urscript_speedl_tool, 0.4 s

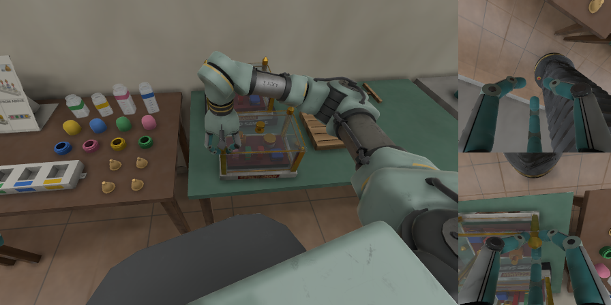R -18 465 385, 0 100 0, -88 0 48, 18, tips 0 -17 146, 17 6 146, -11 10 146. L -418 364 66, 0 100 0, 46 0 89, 34, tips 0 25 146, 21 -13 147, -22 -13 147. Base. Camera 637, 0 79 62, 100 0 0

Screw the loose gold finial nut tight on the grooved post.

speedl(in_tool([0.000, 0.000, 0.000, 0.00, 0.00, 0.00]), a=5) # right
rq_move(209) # right
set_thumb([-0.003, -0.072, 0.035]) # right
set_index([0.089, 0.035, 0.052]) # right
set_middle([-0.064, 0.063, 0.048]) # right
speedl(in_tool([0.000, 0.000, 0.000, 0.00, 0.00, 0.00]), a=5) # left
rq_move(194) # left
set_thumb([0.000, 0.000, 0.000]) # left
set_index([0.000, 0.000, 0.000]) # left
set_middle([0.000, 0.000, 0.000]) # left
set_base([0.000, 0.000, 0.000])
